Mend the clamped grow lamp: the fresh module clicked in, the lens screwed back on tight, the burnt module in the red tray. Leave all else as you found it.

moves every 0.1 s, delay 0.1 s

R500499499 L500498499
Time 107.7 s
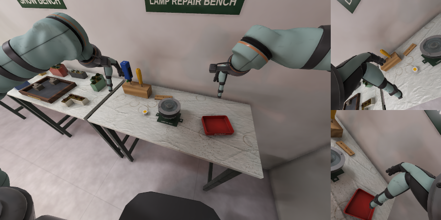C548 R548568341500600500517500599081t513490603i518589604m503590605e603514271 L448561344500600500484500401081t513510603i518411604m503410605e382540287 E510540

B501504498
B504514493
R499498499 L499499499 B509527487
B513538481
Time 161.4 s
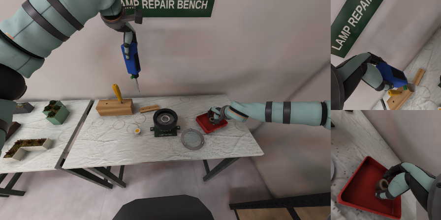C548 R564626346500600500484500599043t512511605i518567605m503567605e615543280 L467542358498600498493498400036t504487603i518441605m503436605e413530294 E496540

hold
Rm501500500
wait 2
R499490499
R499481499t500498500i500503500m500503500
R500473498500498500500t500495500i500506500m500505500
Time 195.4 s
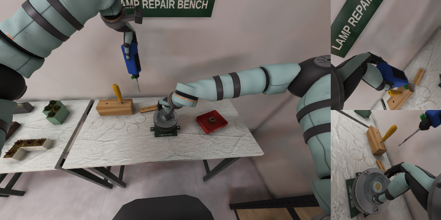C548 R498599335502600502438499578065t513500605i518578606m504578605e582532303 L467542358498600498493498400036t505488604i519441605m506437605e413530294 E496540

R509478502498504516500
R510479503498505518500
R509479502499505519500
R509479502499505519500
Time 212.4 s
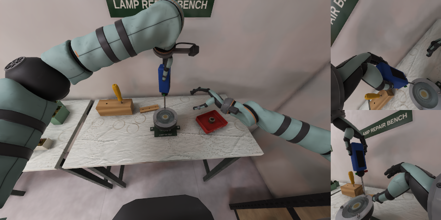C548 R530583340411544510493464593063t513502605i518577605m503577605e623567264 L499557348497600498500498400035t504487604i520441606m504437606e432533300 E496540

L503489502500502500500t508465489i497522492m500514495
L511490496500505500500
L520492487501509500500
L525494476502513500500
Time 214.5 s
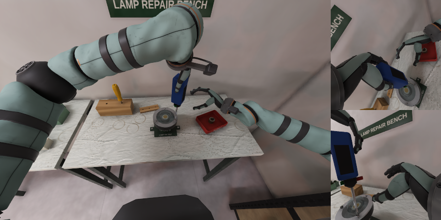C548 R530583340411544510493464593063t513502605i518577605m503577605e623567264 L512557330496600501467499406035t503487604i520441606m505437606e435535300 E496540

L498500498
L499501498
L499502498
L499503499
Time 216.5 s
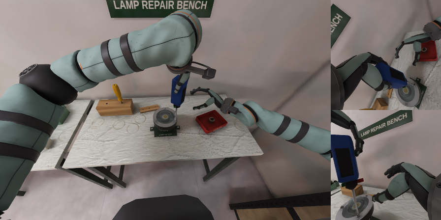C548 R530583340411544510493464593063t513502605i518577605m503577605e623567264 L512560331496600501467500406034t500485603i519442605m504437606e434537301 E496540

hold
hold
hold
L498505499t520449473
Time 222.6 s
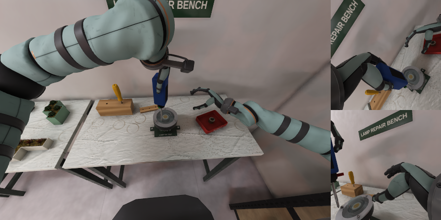C548 R530583340411544510493464593063t513502605i518577605m503577605e623567264 L494554327496600501474500403035t503487604i516440605m504439606e418533297 E496540

L486503505500508500500
L493505502500504500500
L497503500
hold
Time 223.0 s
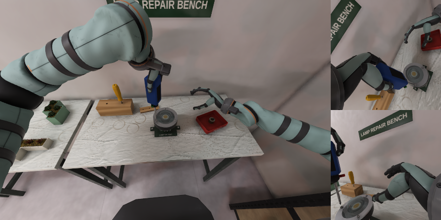C548 R530583340411544510493464593063t513502605i518577605m503577605e623567264 L490557329496600501467500406035t503487604i516440605m504438606e414539297 E496540

L499498498
hold
hold
L500499499
L501500499
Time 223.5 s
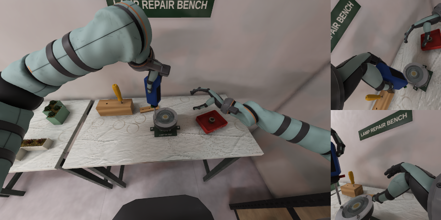C548 R530583340411544510493464593063t513502605i518577605m503577605e623567264 L490557329496600501467500406035t503487604i516440605m504438606e414539297 E496540

hold
hold
L499498498
hold
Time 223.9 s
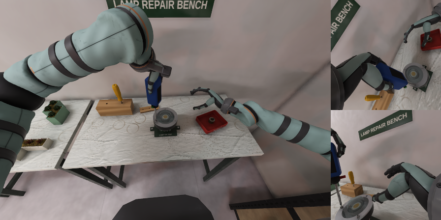C548 R530583340411544510493464593063t513502605i518577605m503577605e623567264 L490558329496600501467500406035t503487604i516440605m504438606e414539297 E496540

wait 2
L499498499
L500499499
L500501499
L499502498e501509501
L498503498e501510501
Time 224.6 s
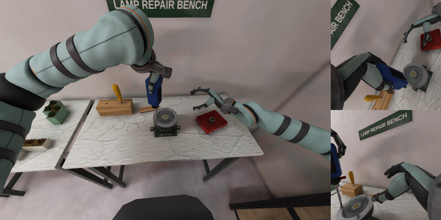C548 R530583340411544510493464593063t513502605i518577605m503577605e623567264 L490559329496600501467500406035t503487604i516440605m504438606e414540297 E496540

L499504498e501507501
Le501505501
L499504499
hold
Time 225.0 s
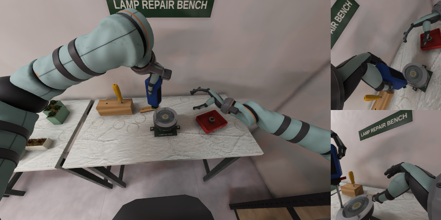C548 R530582340411544510493464593063t513502605i518577605m503577605e623567264 L490559329496600502467500406035t502487603i516441605m504439605e415542298 E496540

Lt511464490m500512497
hold
hold
hold
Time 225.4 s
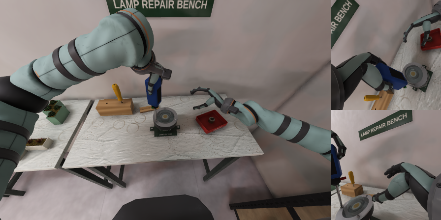C548 R530582340411544510493464593063t513502605i518577605m503577605e623567264 L490559329496600502467500406035t503488604i516441605m504439605e415542298 E496540

Lt511458485i501526490m500513496
L499504499t513448475i501533484m500518494
Lt514447473i501535483m500518493
hold
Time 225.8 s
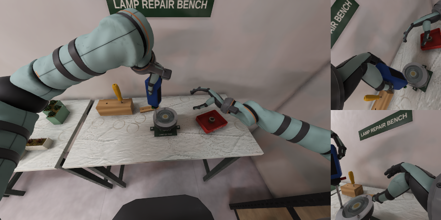C548 R530582340411544510493464593063t513502605i518577605m503577605e623567264 L490559329496600502467500406035t502487603i516441605m503439605e415542298 E496540

L499504498i499534483m501519493
L499504498i498533484
hold
L499504499499501500500
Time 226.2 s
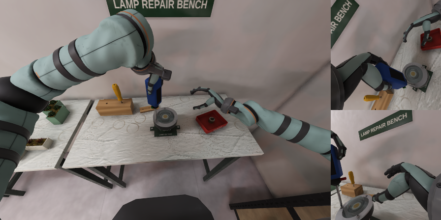C548 R530582340411544510493464593063t513502605i518577605m503577605e623567264 L490559329496600502467501406033t499486603i519442605m505438605e414542297 E496540

hold
Lt520449473m499521492
L498505498
hold
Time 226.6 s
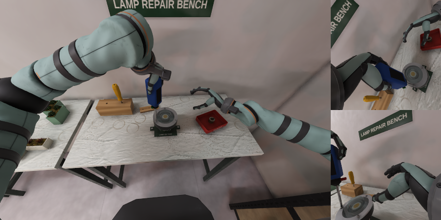C548 R530582340411544510493464593063t513502605i518577605m503577605e623567264 L490559329497600502466501406033t499486603i519442605m505438605e414542297 E496540

L499505499
hold
L499505499t520448472i497534483
hold
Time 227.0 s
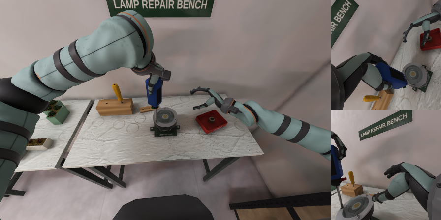C548 R530582340411544510493464593063t513502605i518577605m503577605e623567264 L490560329497600502466501406034t501486603i519442605m506438605e414543298 E496540

hold
hold
L499505499
hold
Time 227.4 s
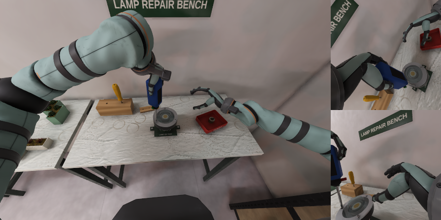C548 R530582340411544510493464593063t513502605i518577605m503577605e623567264 L490560329496600502466500406034t504487604i520441605m506438605e415543298 E496540

hold
Li497535482m498518493
hold
Lt498447472i499537482m500512496
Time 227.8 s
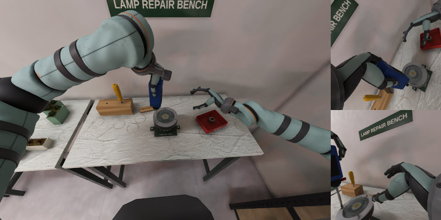C548 R530582340411544510493464593063t513502605i518577605m503577605e623567264 L490560329496600501467500406033t525488604i516440606m503444604e415542298 E496540

hold
Lt487449472i502538480m502508497
Lt486449472
Lt485449472
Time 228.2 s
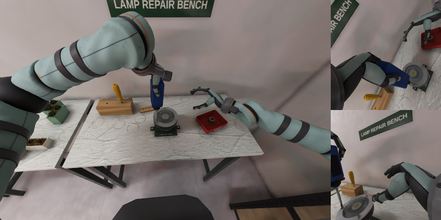C548 R530582340411544510493464593063t513502605i518577605m503577605e623567264 L490560329496600502468501405031t530486603i514440605m503445604e415542298 E496540

Lt483450474i502535483m501508497
L500500499t482454478i502533485m501507498
L500497499499501500500t481456481i502531487m501506498
L499497499499495499500t480459483i502530488m501505498
L498497500500488499500t480460484i502529489
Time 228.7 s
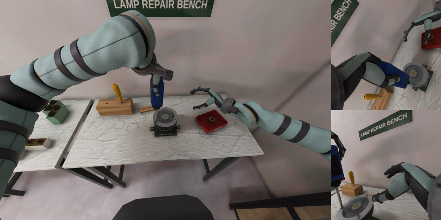C548 R530582340411544510493464593063t513502605i518577605m503577605e623567264 L490560329495600501470500405032t527486604i515439606m503444605e415541298 E496540

L498497500500485499500t480461485i501528490
L498497500500484499500i500527491m501505499
L497498501500484500500t483461485i499526491
L497497501500484500500t485462486i498524492m501507498
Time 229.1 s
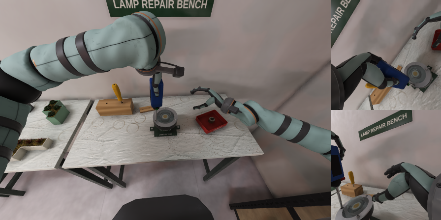C548 R530582340411544510493464593063t513502605i518577605m503577605e623567264 L490560329496600500494500400035t519488605i520439606m504442605e417532297 E496540

L497497500500487499500
L497495500500489499500t490463486i498525491
L497494500500490500500t492464487m500510497
L498493499500491500500
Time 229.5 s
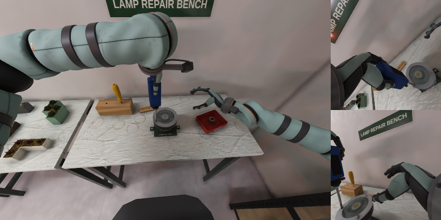C548 R530582340411544510493464593063t513502605i518577605m503577605e623567264 L489559330496600499520500402036t508487604i519439606m505438606e422522295 E496540

L498492498500494500500e505494500
L498491498501497500500t496466488i498524492m500512496
L499492498501499499500
Lt511465489m498514495
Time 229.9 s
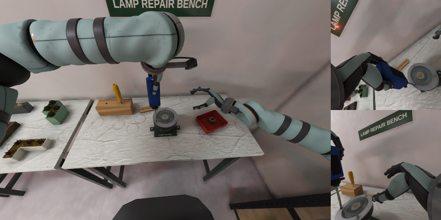C548 R530582340411544510493464593063t513502605i518577605m503577605e623567263 L489559330496600499530500405035t504487604i520440606m505438606e424520294 E496540

hold
hold
L499496497
hold
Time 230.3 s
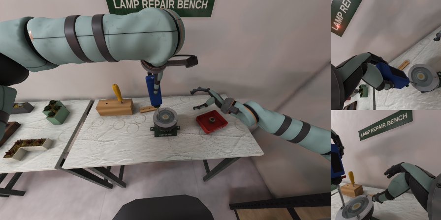C548 R530582340411544510493464593063t513502605i518577605m503577605e623567263 L489558330497600500530501405036t507487604i520440606m504438606e424519295 E496540

L495497499
L490493498499500500500
L489487497
L493481496500501501500t506464488m500513495
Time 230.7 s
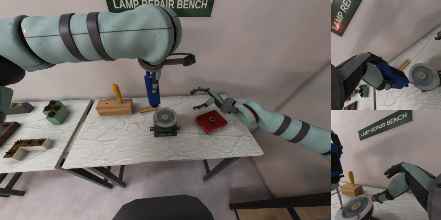C548 R530583340411544510493464593063t513502605i518577605m503577605e623567263 L487557330497600499530500404036t508487604i520440606m504438606e422519294 E496540

L499471496500502501500
L502458497500502501500e506483494
L495455502501503501500e502486494
L479461510501504501500
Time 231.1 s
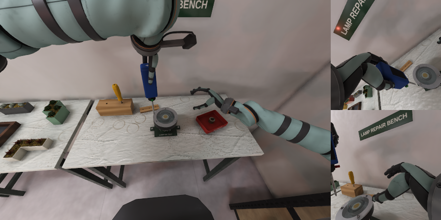C548 R530582340411544510493464593063t513502605i518577605m503577605e623567264 L486542329495600499527500404036t507487604i520440606m504438606e422511291 E496540

L464470516501504501500
L456480520501504501500t506464489
L453488522500503501500
L453492522500503501500e476524500
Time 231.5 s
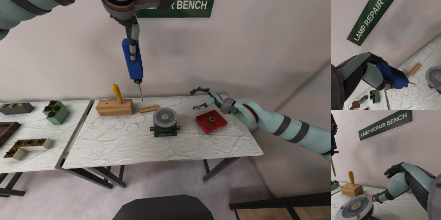C548 R530583340411544510493464593063t513502605i518577605m503577605e623567264 L473532336494600500521501402036t507487604i520440606m504438606e413512289 E496540

L454495522501503501500e479526501
L453497522501503501500
L453498522501503501500
L453499522501503501500
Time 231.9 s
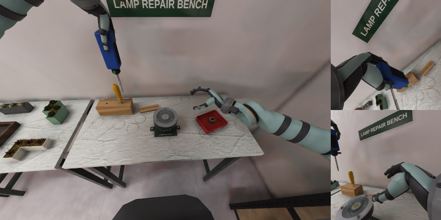C548 R530582340411544510493464593063t513502605i518577605m503577605e623567263 L452530347493600500516502401035t506487604i520440606m504438606e403522288 E496540

L453502521501503501500
L455508521501502502500
L459515519501502502500
L464521517501502501500
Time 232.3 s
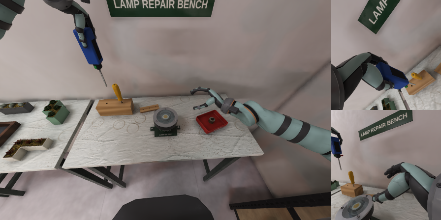C548 R530582340411544510493464593063t513502605i518577605m503577605e624567263 L432532357492600502512503401035t505487604i520441606m504438606e397530286 E496540

L471525513501502501500
L479528509
L486530506500501500500
L490531504500501500500e495525497
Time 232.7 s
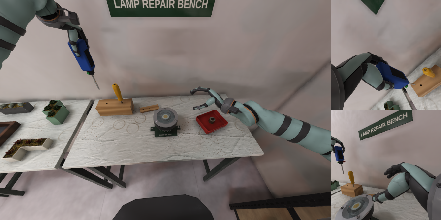C548 R530582340411544510493464593063t513502605i518577605m503577605e624567263 L418544364491600502509503400035t505487604i520441606m504438606e393539285 E496540

L493532502
L496533500
L499529499
L500522499
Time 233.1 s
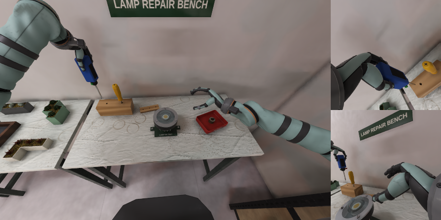C548 R530582340411544510493464593063t513502605i518577605m503577605e624567263 L415560366491600502508503400035t505487604i520441606m504438606e389549282 E496540

L500513498t507464489m500512496
L501503498
hold
hold
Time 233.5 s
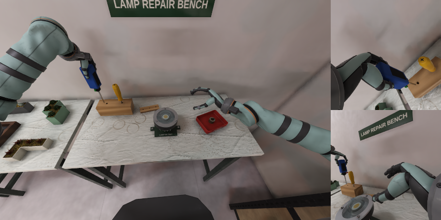C548 R530582340411544510493464593063t513502605i518577605m503577605e624567263 L415567366491600502508503400035t505487604i520441606m505438606e388553281 E496540

hold
hold
hold
L501497498
hold
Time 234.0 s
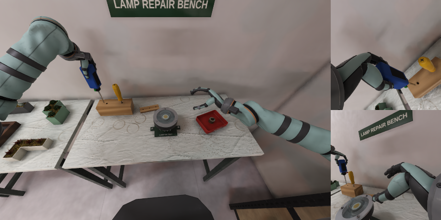C548 R530582340411544510493464593063t513502605i518577605m503577605e624567263 L415567366491600502509503400035t504487604i520441606m505438606e388553281 E496540

hold
hold
L505499501
L510500502t510464489
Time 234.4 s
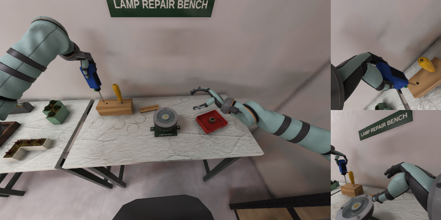C548 R530582340411544510493464593063t513502605i518577605m503577605e624567263 L416567366491600502508503400035t504487604i520441606m505438606e389553282 E496540

L508499501
hold
L500500498
L499504498
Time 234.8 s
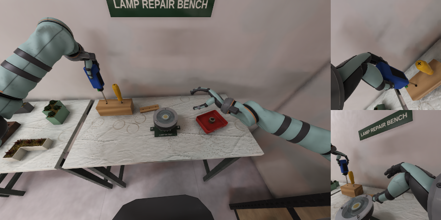C548 R530582340411544510493464593063t513502605i518577605m503577605e624567263 L418568367491600502509503400035t506487604i520441606m505438606e390554283 E496540

L500507498
L500507498
L500503498
hold
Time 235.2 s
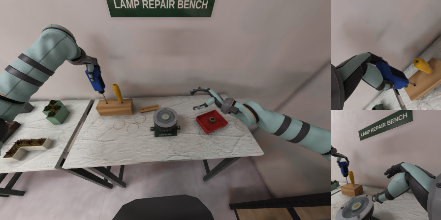C548 R530582340411544510493464593063t513502605i518577605m503577605e624567263 L418572367491600502508503400035t506487604i520441606m505438606e389556282 E496540

hold
L499507498
L498518498501499499500
L497522498
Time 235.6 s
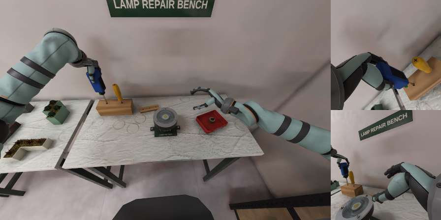C548 R530582340411544510493464593063t513502605i518577605m503577605e624567263 L417575367491600502509503400035t506487604i520441606m505438606e389557282 E496540

L497520498501499499500
L498515498501498498500
L499509498
L499503498
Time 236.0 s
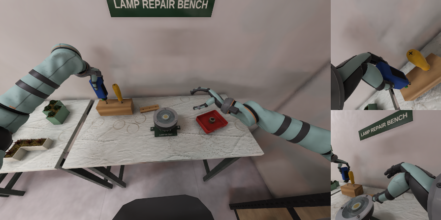C548 R530582340411544510493464593063t513502605i518577605m503577605e624567263 L416584366493600503511504401035t506487604i520441606m505438606e388563279 E496540

hold
hold
L500498498t506472493i497518494m499509497
Lt502490499i499506499m500503499
Lt500501500i500499500m500499500
